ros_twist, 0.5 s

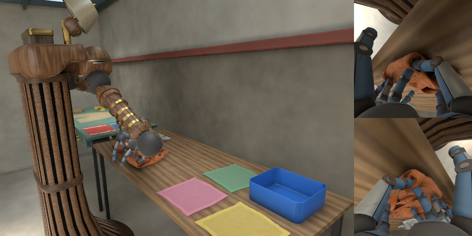R 331 -149 61, 2 34 -94, 4 94 34, 1, tips 0 -12 174, 116 0 177, 0 9 173, -116 0 177. L 339 -18 58, -1 -34 -94, 4 94 -34, 1, tips 0 12 174, 116 0 177, 0 -9 173, -115 0 177. Base. Camera -379 -1419 649, 62 75 -22, 77 -64 -4

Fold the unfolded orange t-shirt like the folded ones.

right_twist: {linear: {x: -0.002, y: -0.001, z: -0.002}, angular: {x: 0.00, y: 0.00, z: 0.00}}
right_gripper: {position: 0.000}
right_thumb: {thumb_x: 0.000, thumb_y: 0.000, thumb_z: 0.000}
right_index: {index_x: 0.000, index_y: 0.000, index_z: 0.000}
right_middle: {middle_x: 0.000, middle_y: 0.000, middle_z: 0.000}
right_ring: {ring_x: 0.000, ring_y: 0.000, ring_z: 0.000}
left_twist: {linear: {x: -0.001, y: 0.002, z: -0.003}, angular: {x: 0.00, y: 0.00, z: 0.00}}
left_gripper: {position: 0.000}
left_thumb: {thumb_x: 0.000, thumb_y: 0.000, thumb_z: 0.000}
left_index: {index_x: 0.000, index_y: 0.000, index_z: 0.000}
left_middle: {middle_x: 0.000, middle_y: 0.000, middle_z: 0.000}
left_ring: {ring_x: 0.000, ring_y: 0.000, ring_z: 0.000}
cmd_vel: {linear: {x: 0.000, y: 0.000}, angular: {z: 0.000}}
